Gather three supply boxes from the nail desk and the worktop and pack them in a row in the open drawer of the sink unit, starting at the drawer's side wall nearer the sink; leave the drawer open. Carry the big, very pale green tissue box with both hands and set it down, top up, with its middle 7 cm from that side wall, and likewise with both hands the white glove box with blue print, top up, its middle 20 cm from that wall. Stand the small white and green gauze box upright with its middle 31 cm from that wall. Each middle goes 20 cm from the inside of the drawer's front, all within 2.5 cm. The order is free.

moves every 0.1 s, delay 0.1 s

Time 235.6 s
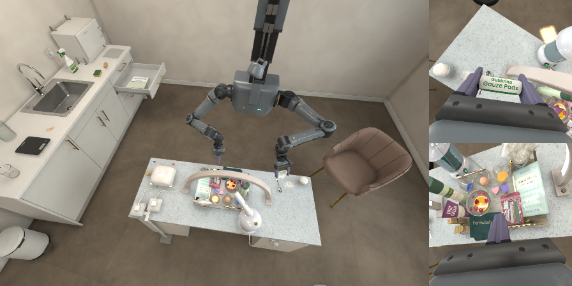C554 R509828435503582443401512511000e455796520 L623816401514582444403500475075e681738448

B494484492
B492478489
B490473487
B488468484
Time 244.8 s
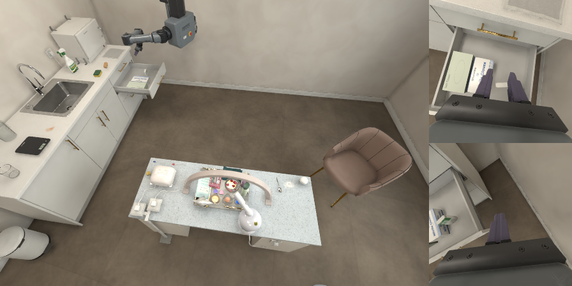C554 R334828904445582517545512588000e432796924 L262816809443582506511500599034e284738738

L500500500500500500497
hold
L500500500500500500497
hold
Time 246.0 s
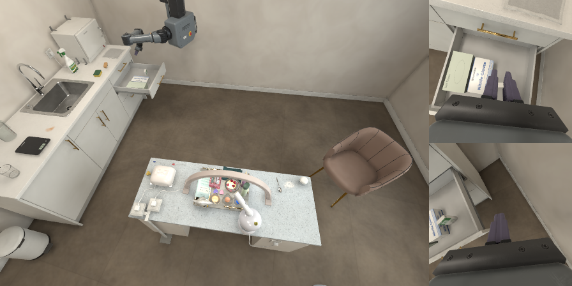C554 R334828904445582517545512588000e432796924 L262816809443582506511500599016e284738738

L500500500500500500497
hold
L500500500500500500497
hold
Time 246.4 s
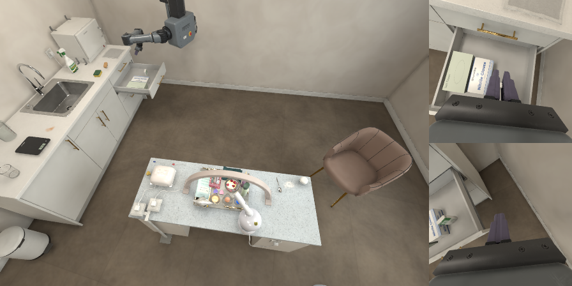C554 R334828904445582517545512588000e432796924 L262816809443582506511500599010e284738738

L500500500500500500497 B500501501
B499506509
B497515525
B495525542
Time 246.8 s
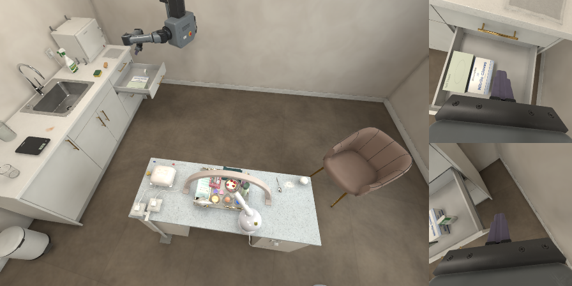C554 R332828902445582516544511589000e427796922 L261817806443582505509500600000e285738731

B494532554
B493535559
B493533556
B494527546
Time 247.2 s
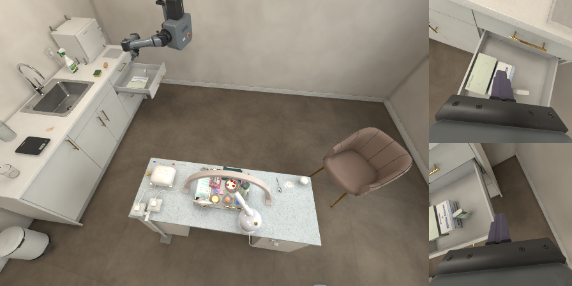C554 R314828877443582508530512595000e408796913 L258816772443582497495500600000e292738705

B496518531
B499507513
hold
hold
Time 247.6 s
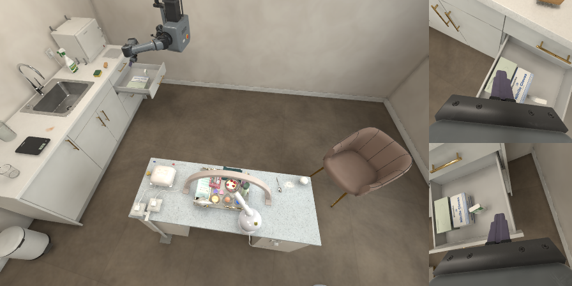C554 R304828858443582502521512597000e394796904 L259816747443582491485500599000e300739685

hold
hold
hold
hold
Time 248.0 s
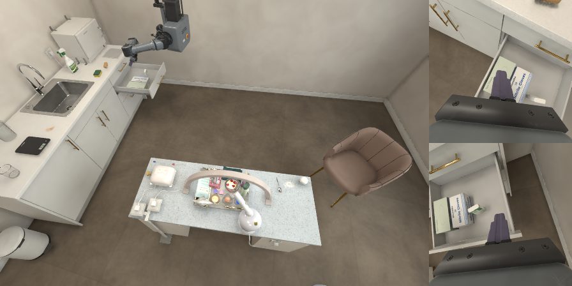C554 R304828859443582502521512597000e394796905 L259816749443582491485500599000e299738686

R497504497500499500540e499497502 L502502504503500500540
R494509491501498500540e497495504 L503504507507499501540e504498493
R490515486501498501540e495498500 L505507511512498501540e507498488
R486520481501497501540e497506494 L508508516516498501540e510504482
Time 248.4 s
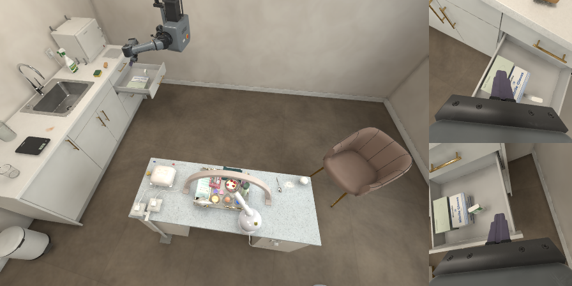C554 R303830858443582502519511597000e393795905 L260817751443582495484495599000e300738685

R485522479502496501540e497511489 L510510518518498500540e514514477
R485522479502496501540e498511489 L509510518519498500540e517518475
R484522479501496502540e497509490 L509509518519498500540
R484522479501496502540 L509508518519498499540
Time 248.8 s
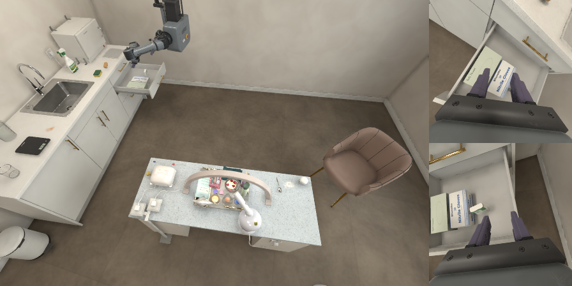C554 R295841848442581501513508599059e391799900 L264822759442580517480467592060e307745674

R485523479502496501527 L509509518519498498500
R484522479502496501500 L509508518519498498500
R484522478501496502500 L509508518519499497500
R484522479501496502500 L510508518519499496500
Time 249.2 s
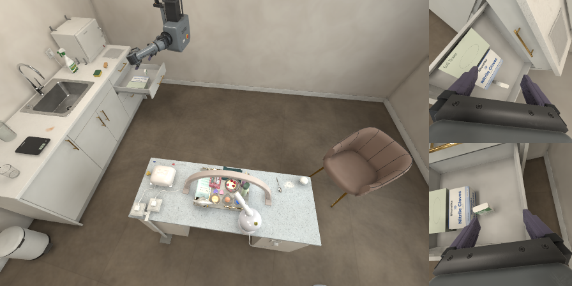C554 R289850840441580500508506599093e387801897 L267826766443575534476446581093e312749669

R485522479502496502500 L510508517519499496500
R484522479502496502500 L509508517518500496500
R484522479502496501500 L509508517518500495500
R484522479502496501500 L510508518518500494500
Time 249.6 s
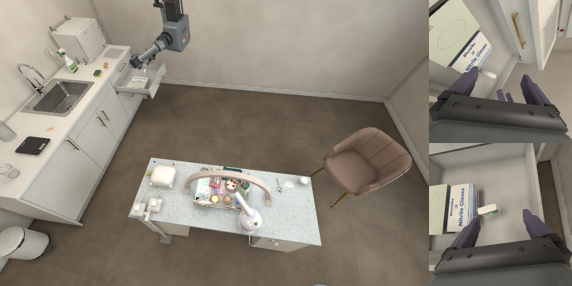C554 R282860830439579499502503600093e379801892 L272829774447566553471427562093e317754665

R485522479501496502500 L510508517518500494500
R486521480501496501500 L510508516517501494500e500511504
R489516485501497501500 L508506512513501495500
R492510489501498501500 L504503508508500497500
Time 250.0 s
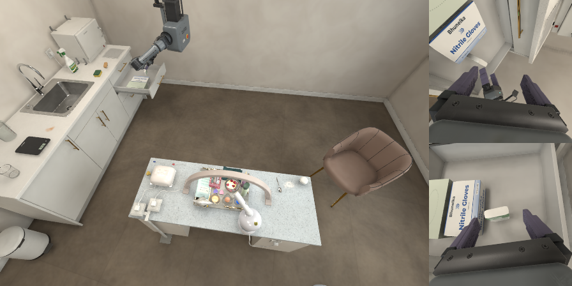C554 R275870821438578497496501600093e371802884 L276833782453555569464416541093e318760665

R497505495 L503502505504500498500
hold
hold
R500500500
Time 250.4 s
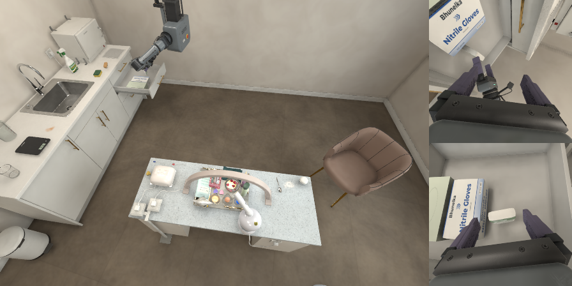C554 R273873818437578496494500600093e369803881 L277834784455550574461415535093e318762666

R499501500
R497505500
R495509500
R491516500500499500500
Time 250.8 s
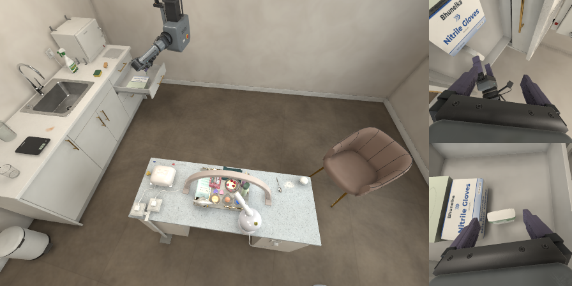C554 R273874819437578497494500600093e368803881 L277834784455551574461415535093e318762666

R488522501500499500497
R488522501
R491520500
R494515500
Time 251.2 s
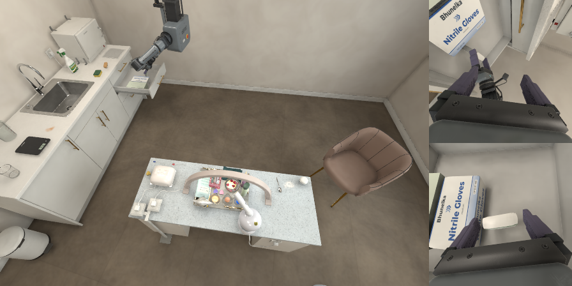C554 R268883819437578496493500600092e365803876 L277834784455551574461415535093e318762666

R496509500500499500497
R498504500
R499501501500500500497
R500500500
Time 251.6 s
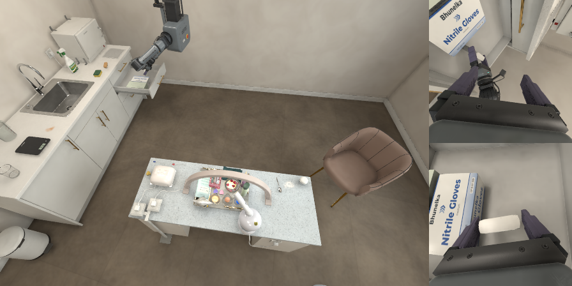C554 R266887819437578495492500600084e363804872 L277834784455551574461415535093e318762666

R500500500500500500497
hold
R500500500500500500497
hold
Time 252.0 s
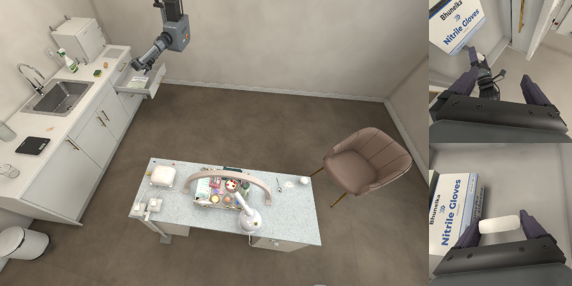C554 R266887819437578495492500600078e363804872 L277834784455551574461415535093e318762666

R500500500500500500497
hold
R500500500500500500497
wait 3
R500494500
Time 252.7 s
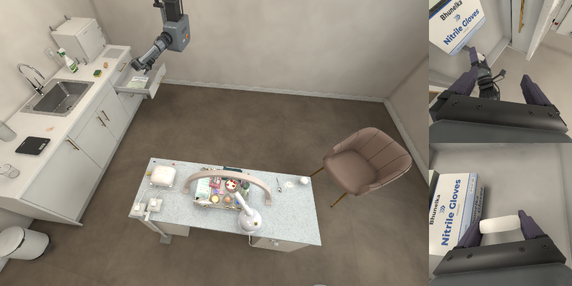C554 R266887819437578495492500600075e363804872 L277834784455551574461415535093e318762666

R500487500
R500477500
R500469500498501500500e505498512
R499470499493503502500
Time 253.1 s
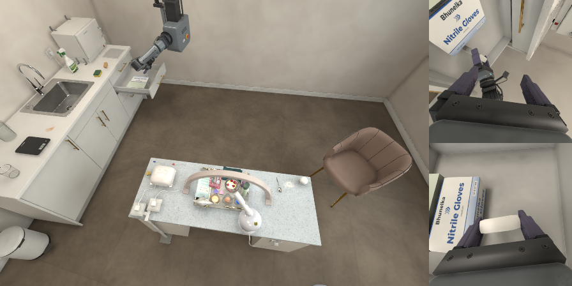C554 R266881819437578495493500600075e364803875 L277834784455551574461415535093e318762666

R499477498487506503500 L500501500
R500485498480508504500 L500501501
R499491497475509505500 L499502501
R499493497473510504500 L499502502
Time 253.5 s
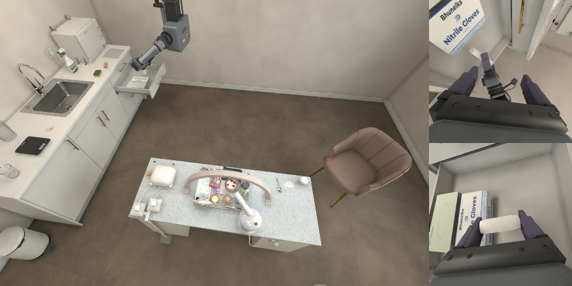C554 R266870818433573486500519598075e370804880 L277834784455551574461415535093e318762666

R499492497472509503500 L499502502
R499492497472508503500 L498503502
R499493497472507502500 L498504503
R500493497472506500500 L498504504
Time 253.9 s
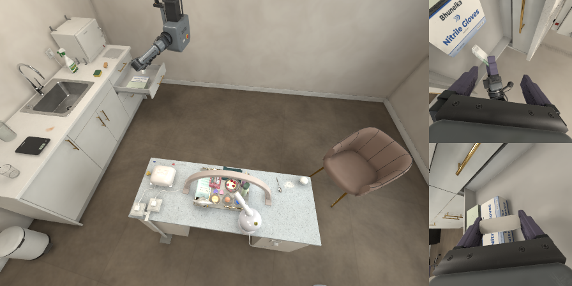C554 R265867817427560467512558580075e378808882 L276835785455551574461415535093e317763667

R500492498471505499500 L498505504
R500491498471504498500 L497506504
R500492497471503496500 L497506505
R500492497471502496500 L497506506
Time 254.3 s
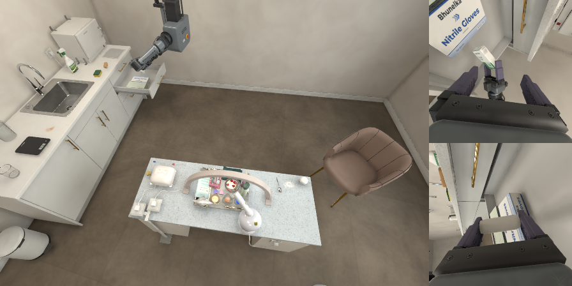C554 R265864816424542451518587546075e384811880 L275838786455551574461415535093e316764669

R500492498472501495500 L496507506
R501492498472499494500 L496508506
R501491498472498494500 L496508507
R501492498472497493500 L496509507
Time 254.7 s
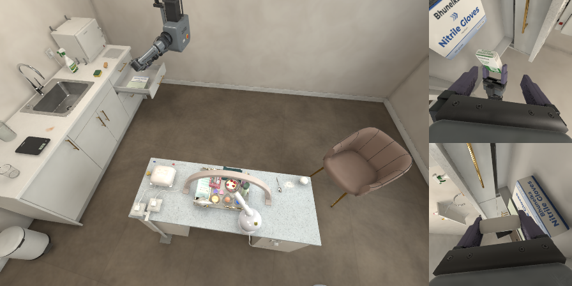C554 R266860814426523437527596504075e385813877 L274841789455551574461415535093e314767672

R501492498474496493500 L496509507
R500493499480496494500 L497507505
R501496499486497496500 L497505504
R501498500493499498500
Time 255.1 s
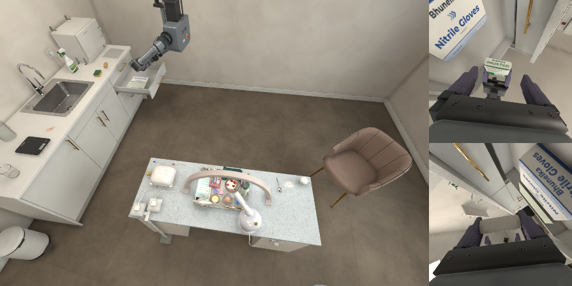C554 R266857814431505428537588470075e381813873 L272844792455550574461415535093e313770676

hold
hold
hold
L498503504
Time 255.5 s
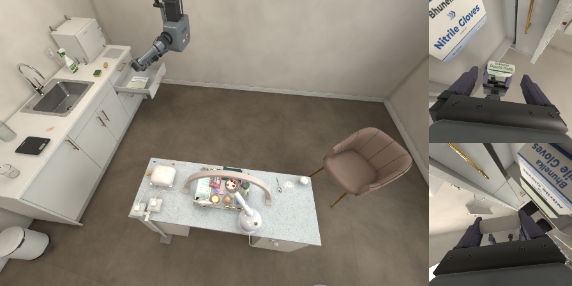C554 R266856814432501427539585465075e380813872 L272845793455551574461415535093e312770677

L495506509
L492509515
R499499500 L490512518500500500497
L490512519e491508521
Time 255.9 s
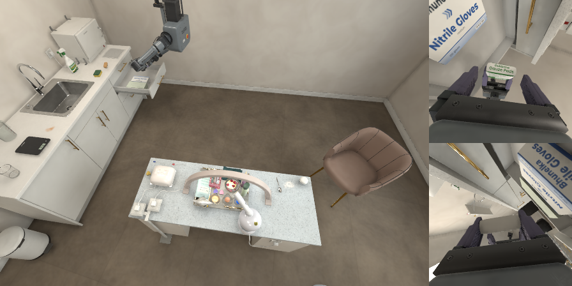C554 R266856814432502427539585465075e380813872 L270847796455551574461415535093e311772681

R500500500 L490511516e492507520
L492508511500500500497
L496506507500500500500
L498502503500500500497
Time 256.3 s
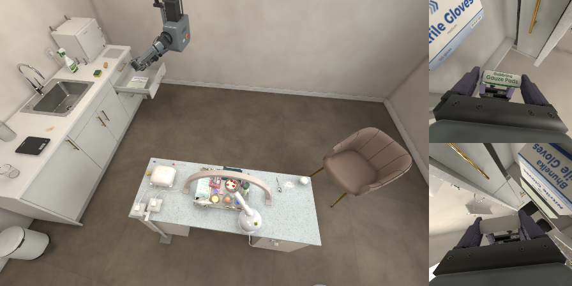C554 R266856814432502427539585465075e380813872 L265853804455550574461415535087e307776689

L500500501
hold
L500500500500500500497
hold
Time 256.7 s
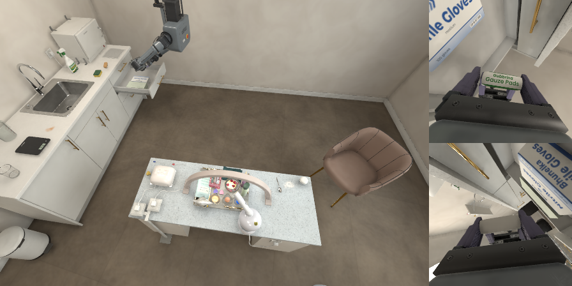C554 R266856814432502427539585465075e380813872 L265853804455550574461415535081e307776690

L500500500500500500497
hold
L500500500500500500497
hold
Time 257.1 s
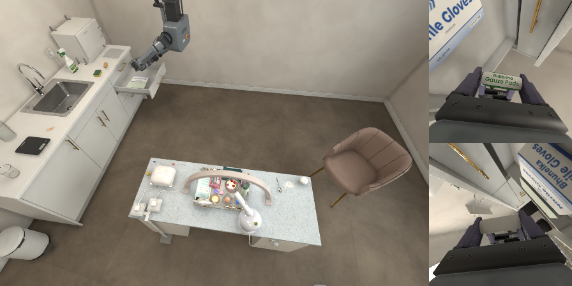C554 R266856814432502427539585466075e380813872 L265853804455550574461415535075e307776690

L500500500500500500497
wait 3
R500499500500500500519
hold
hold
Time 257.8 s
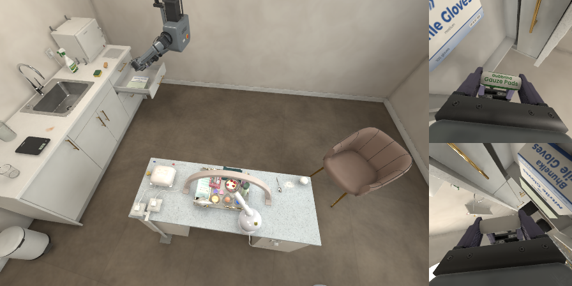C554 R266856814432502427539585466075e380813872 L265853804455550574461414534075e307776690

hold
hold
L500500500
R500501500
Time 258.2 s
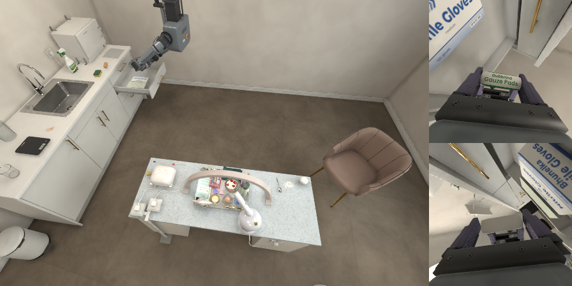C554 R266856814432502427539585466094e380813872 L265853804455550574461415535075e307776690

hold
R502500502
R506499506
R512499513
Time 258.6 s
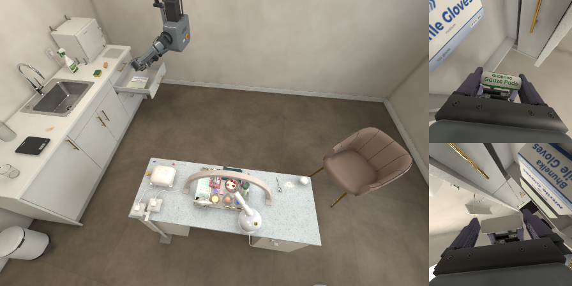C554 R266856814432502427539585466094e380813872 L265853804455550574461415535075e307776690

R517498519501500500500 L500500501499500501500
R519497522505501502500 L499502502497500502500
R517496522510502503500 L499503503494501504500
R514495520515502505500 L498505504491501506500
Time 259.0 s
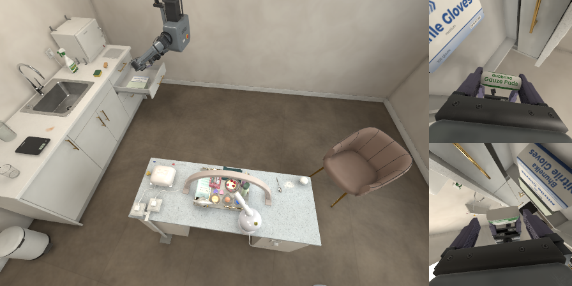C554 R273855821431504428538587468094e389813879 L265853804454551573462415537075e307776690

R511494519521503506500 L497507505488502507500
R509494520525503507500e523493520 L496508505486502508500
R509493520526502507500e520491520 L496508506485503509500
R509493519526501506500e516487522 L496509505485503509500
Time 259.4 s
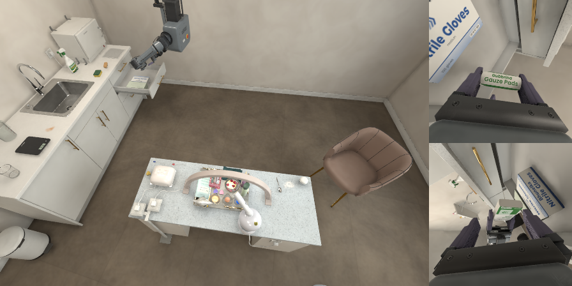C554 R279852832427521435528596500094e401809891 L263857807450559563474420554075e303776697

R509493519526500505500 L496508506484503508500
R509493519526499504500 L497509506484503507500
R510493519527498504500 L497508506484503507500e492496523
R510493520527497503500 L497508505484504506500e492495524
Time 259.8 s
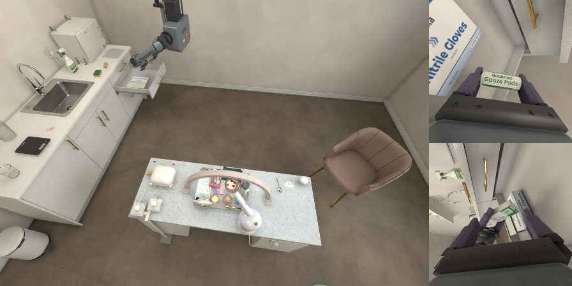C554 R283849840425540447520590539094e406802900 L262861809445567550487434574075e300775707

R510493520527496502500 L496508505484504506500
R509493520526495501500 L496508505484504505500
R510493520526494500500 L497508505483505504500
R511492520526493500500 L497508505483505504500
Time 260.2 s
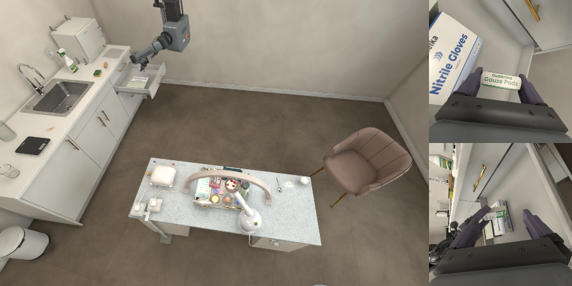C554 R288846849426556463514567573094e407794908 L260864811442573537497453588075e298774718

R511492520526492499500 L497507506484505504500
R510493520526492497500 L498507506484505503500
R510493520525491496500 L497508505483505503500
R510492519523491496500 L497509504484505502500
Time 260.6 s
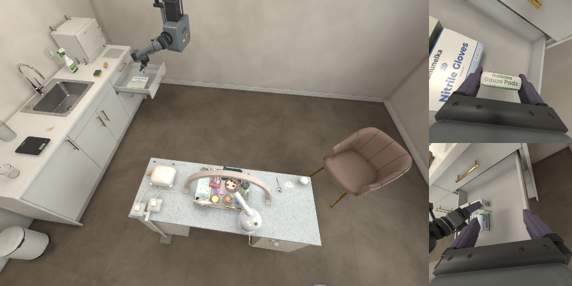C554 R292843857431569478506536593094e405788913 L259867814440576524506474596075e298775727

R510492518521491495500 L498510504485504502500
R508495514517493495500 L499516503488503501500
R505497509511496497500 L499524503492503500500
R502498504506498499500 L500527501
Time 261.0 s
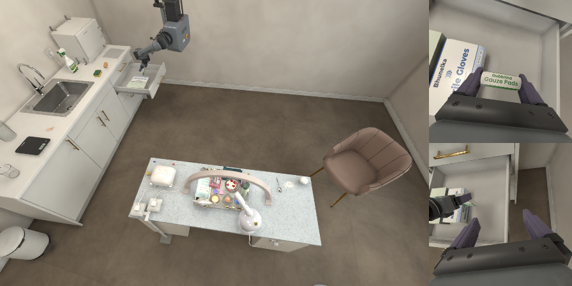C554 R296840865437578493494505600094e402782916 L258872816439579511513496599075e300778740

R501499501502499499500 L501525500499500501500
L500521499
L499516500500500500500
L500512500
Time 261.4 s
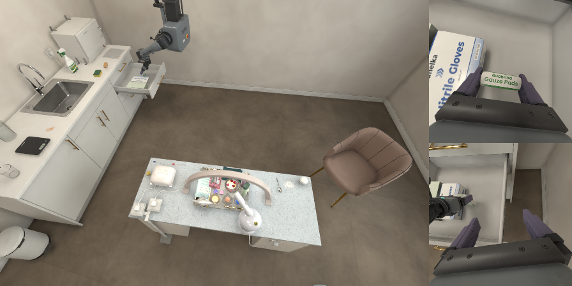C554 R297839866439579495492500600094e401782916 L258884816439579508514500599075e305783747

L500508500
L501504500
hold
hold
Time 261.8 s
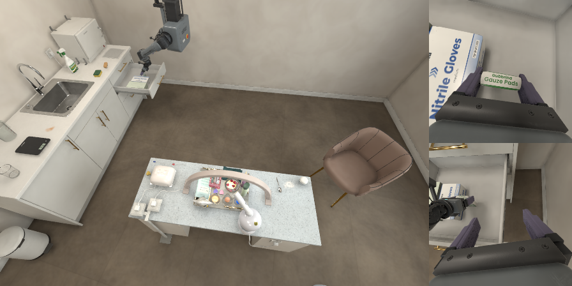C554 R297839866439579495492500600094e401782916 L258887816439579509514500599075e306784747

hold
L501503499500500499510
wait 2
L501503500500500500500
hold
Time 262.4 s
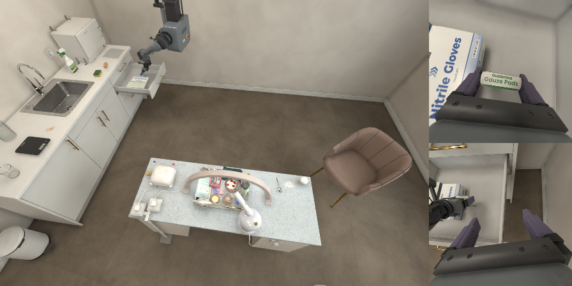C554 R297839866439579495492500600094e401782916 L258887816439579509514500599085e306784747

L500500500
L501497499
L503492499
L507483499
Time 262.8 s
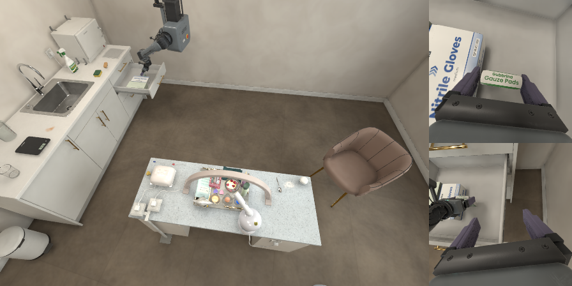C554 R297839866439579495492500600094e401782916 L258887816439579509514500599085e306784747

L511475498
L513468498e489487486
L515464498
L518460498
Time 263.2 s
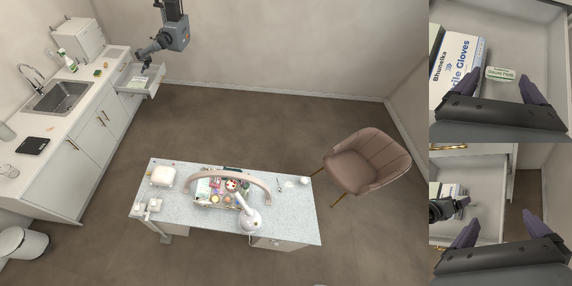C554 R297839866439579495492500600094e401782916 L264872815439579509514500599085e301779740

L520458497
L517462497
L512472498
L507483499
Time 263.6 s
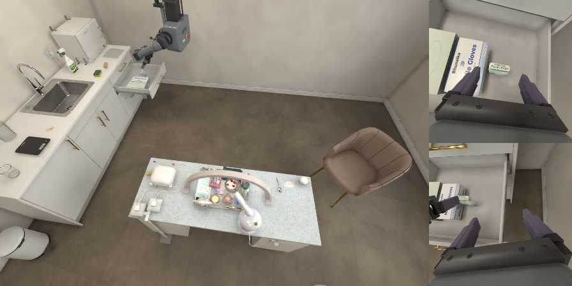C554 R297839866439579495492500600094e401782916 L272856814439579509514499599085e300778735

L503493500
hold
hold
hold
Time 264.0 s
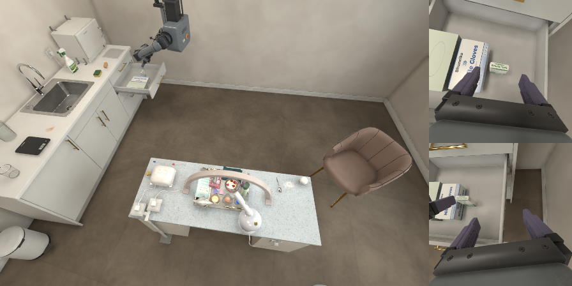C554 R297839866439579495492500600094e401782916 L273854814439579509514500599085e300779735

hold
hold
hold
hold
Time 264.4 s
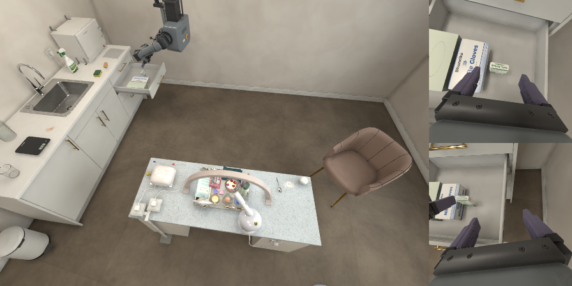C554 R297839866439579495492500600094e401782916 L273854814439579509514500599085e300779735

hold
hold
hold
hold
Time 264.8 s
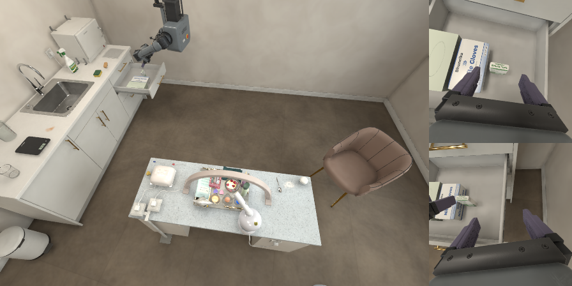C554 R297839866439579495492500600094e401782916 L273854814439579509514500599085e300779735

done
